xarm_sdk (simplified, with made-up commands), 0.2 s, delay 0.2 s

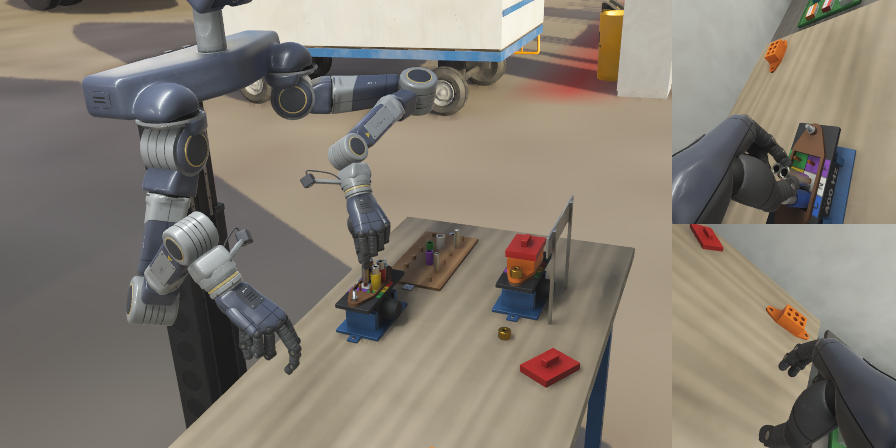R 383 -393 1006, 0 0 -100, 100 1 0, 69, tips 15 5 125, 24 88 126, 6 89 126, -10 40 66, -21 39 60. L 357 6 992, 0 0 -100, -72 70 0, 4, tips 16 -33 124, 16 -58 126, 7 -44 66, -10 -42 59, -22 -40 53. Base. Camera 992 -1176 1668, -47 79 -40, 87 48 -7
right.set_servo_cartesian([383.0, -392.7, 1006.4, -179.9, 0.0, 90.8])
right.set_gripper_position(608)
right.move_thumb(15.0, 4.8, 124.5)
right.move_index(24.0, 88.4, 125.7)
right.move_middle(6.5, 88.6, 125.6)
right.move_ring(-10.1, 40.2, 65.8)
right.move_little(-21.1, 38.9, 59.8)
left.set_servo_cartesian([356.9, 5.9, 991.7, -179.9, 0.2, -134.1])
left.set_gripper_position(33)
left.move_thumb(15.5, -32.5, 124.1)
left.move_index(16.1, -58.2, 125.9)
left.move_middle(6.8, -44.3, 66.5)
left.move_ring(-9.7, -41.6, 58.7)
left.move_little(-21.8, -40.3, 53.4)
base.move(0.0, 0.0, 0.0)

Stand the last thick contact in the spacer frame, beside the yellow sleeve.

right.set_servo_cartesian([383.0, -392.7, 1006.4, -179.9, 0.1, 90.8])
right.set_gripper_position(614)
right.move_thumb(14.9, 4.7, 124.6)
right.move_index(24.0, 88.6, 125.7)
right.move_middle(6.4, 88.8, 125.7)
right.move_ring(-10.2, 40.2, 65.8)
right.move_little(-21.5, 38.9, 60.0)
left.set_servo_cartesian([356.8, 5.5, 981.5, -179.8, 0.2, -134.1])
left.set_gripper_position(67)
left.move_thumb(15.2, -29.6, 124.1)
left.move_index(15.9, -61.5, 126.0)
left.move_middle(6.7, -44.3, 66.6)
left.move_ring(-9.8, -41.9, 58.4)
left.move_little(-21.5, -40.2, 53.4)
base.move(-0.1, 0.1, 0.0)
